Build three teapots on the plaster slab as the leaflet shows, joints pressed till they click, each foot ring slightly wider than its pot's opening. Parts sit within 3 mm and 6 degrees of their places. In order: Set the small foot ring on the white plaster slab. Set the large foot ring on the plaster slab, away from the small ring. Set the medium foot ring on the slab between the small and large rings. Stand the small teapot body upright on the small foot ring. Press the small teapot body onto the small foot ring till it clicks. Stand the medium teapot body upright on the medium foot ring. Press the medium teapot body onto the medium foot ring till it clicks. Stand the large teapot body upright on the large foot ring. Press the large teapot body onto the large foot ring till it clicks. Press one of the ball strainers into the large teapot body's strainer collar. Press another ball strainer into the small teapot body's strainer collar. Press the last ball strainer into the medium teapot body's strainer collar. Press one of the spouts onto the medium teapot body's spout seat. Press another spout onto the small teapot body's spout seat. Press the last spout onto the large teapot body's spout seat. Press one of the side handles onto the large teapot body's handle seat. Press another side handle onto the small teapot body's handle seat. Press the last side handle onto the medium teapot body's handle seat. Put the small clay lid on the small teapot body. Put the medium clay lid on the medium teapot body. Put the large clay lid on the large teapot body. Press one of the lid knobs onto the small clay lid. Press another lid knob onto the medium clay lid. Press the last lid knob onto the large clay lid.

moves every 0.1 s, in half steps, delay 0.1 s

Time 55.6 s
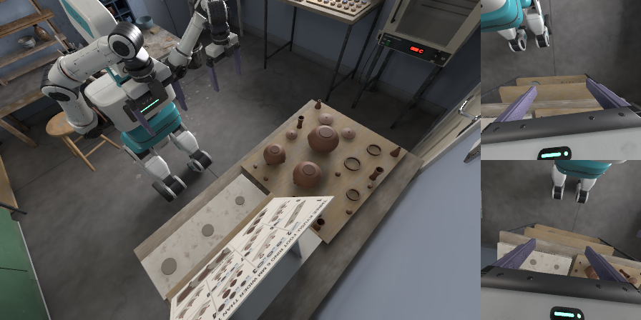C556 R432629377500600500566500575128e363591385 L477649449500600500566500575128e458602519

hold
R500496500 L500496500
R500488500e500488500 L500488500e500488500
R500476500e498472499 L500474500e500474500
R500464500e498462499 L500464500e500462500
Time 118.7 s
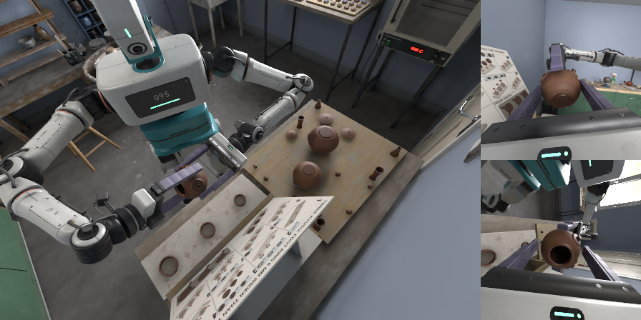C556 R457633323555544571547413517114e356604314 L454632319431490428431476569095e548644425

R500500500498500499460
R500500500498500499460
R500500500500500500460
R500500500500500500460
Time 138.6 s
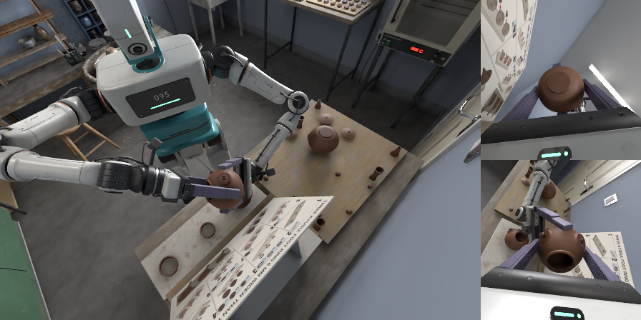C556 R482634315582557511552436444110e354586319 L479630313469427439502436577109e542648406

R500500500500500500490
R500500500500500500490
R500500500500500500490
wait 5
L498498499500500500519
hold
hold
R500500500
hold
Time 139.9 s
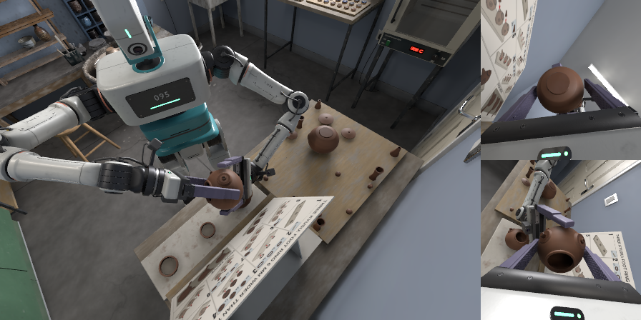C556 R482634315581557512553436444110e354586319 L479630312470427439502436577119e542648406

L500502500
R501494498 L502504501
R497488492 L503510508
R492478485 L508520517
R486464474 L514534526
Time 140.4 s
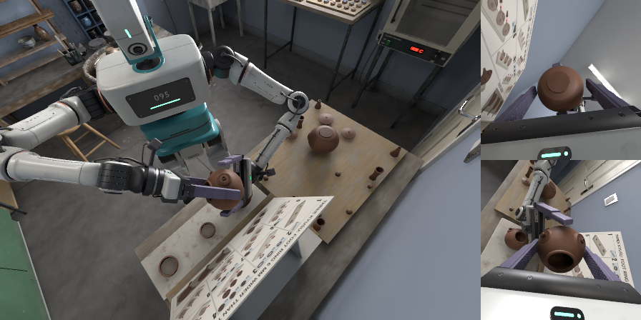C556 R482634314581557512553436444110e354586319 L479630313470427439502436577128e542648407

R482456467 L518540533
R487470476 L511528523
L503510508
hold
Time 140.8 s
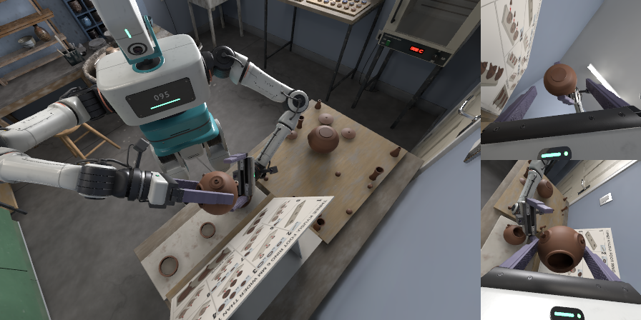C556 R479626308581557512553436444110e351587319 L482636318469426440502436577128e543649411

R502498501
hold
hold
hold
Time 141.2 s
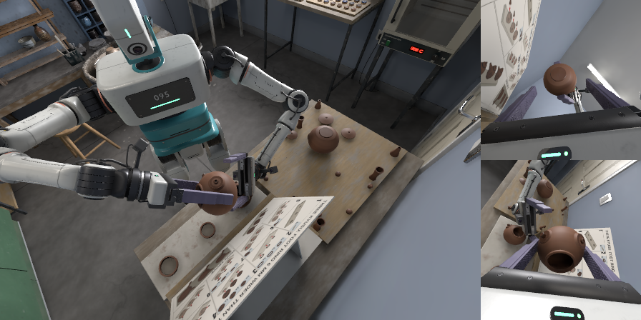C556 R479626308582557511553436444110e351587319 L482636319469426440502436577128e543649411

R502498501
hold
hold
hold
R494518499498502510500 L511510510510502493500
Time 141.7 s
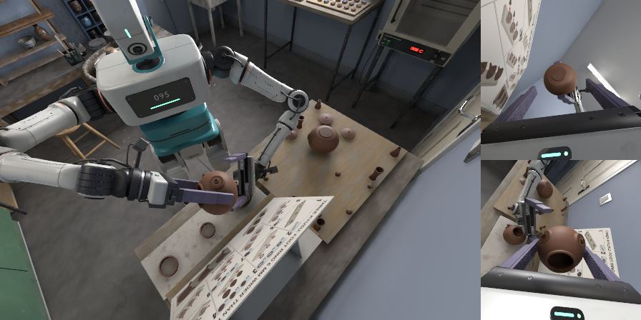C556 R479626308582557511553436444110e351586319 L482636319469426440502436577128e543649411

R486540498493502521500 L524512520516502485500
R478558499491502529500 L537516530521504479500
R472566498491504533500e530460516 L542516533524504476500
R469570496488504534500 L544518534527504475500
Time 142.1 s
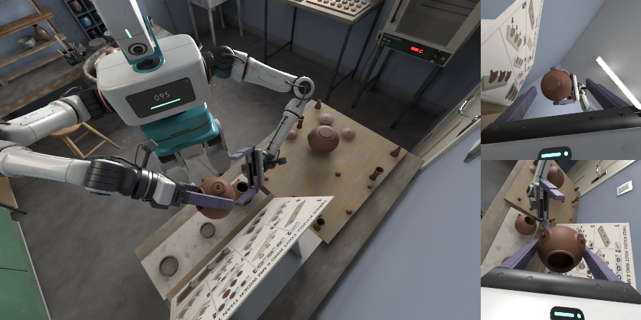C556 R476636308571570507562443446110e354582321 L488639323460439432495427568128e548642420

R467568496488504534500 L545518536525504474500
R467568496488504534500 L547518537525504474500
R467568496488504534500 L545520536525506474500
R467566496490504535500 L545518536525506474500
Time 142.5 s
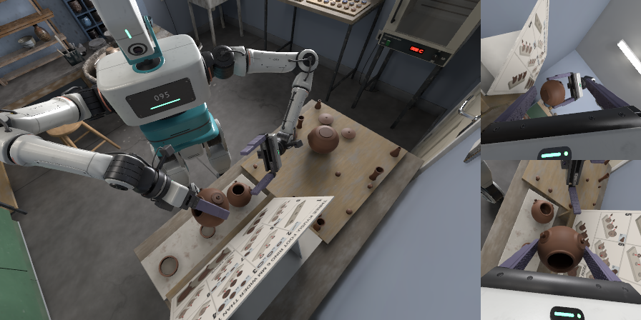C556 R470650307553585499572454448110e362575324 L496643330449460424483418554128e553628440

R469566496490504535500e562480518 L547518537527506475500
R469566496488504534500 L548520538527504475500
R469564496488504534500 L548520540525504474500
R469564496488504534500e564514505 L548518540525506474500
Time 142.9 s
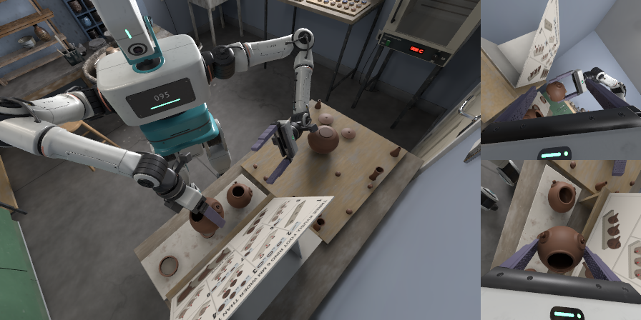C556 R462666306526596489582473449110e376571328 L508648340441490420467413536128e551619457

R470564497488504534500e558532494 L548520538527506475500
R473564496488504534500e561542493 L550522539527504475500
R478562496489504533500e563546496 L549520541527504475500
R483550499492502527500e552544498 L550520543528504473500
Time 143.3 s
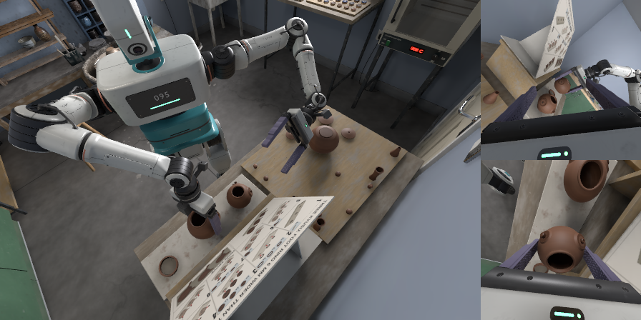C556 R456681305499598481585491448110e389577328 L519652348439517423451415520128e546614469

R489534499493502519500e538534500 L550520543528506473500
R496516500e522516501 L550520543527506475500
R498504499499500502500 L553522542527504475500e496496509
R500498500 L553520542525504474500
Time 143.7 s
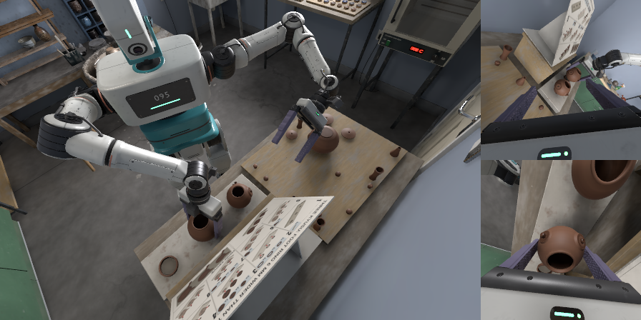C556 R454688305487596477585498447110e398584327 L530656358442544431436424505128e543611473

L552518544525504474500
L554520545528504473500
L554518545528504473500
L552520544527506475500
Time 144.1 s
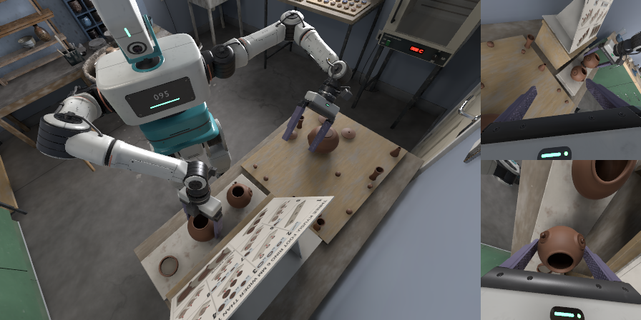C556 R454688305487597477585499447110e398584327 L542660368452567444422438493128e543610474

L554518545527506475500
L554518545527504475500
L554520545527504475500
L554520545525504474500
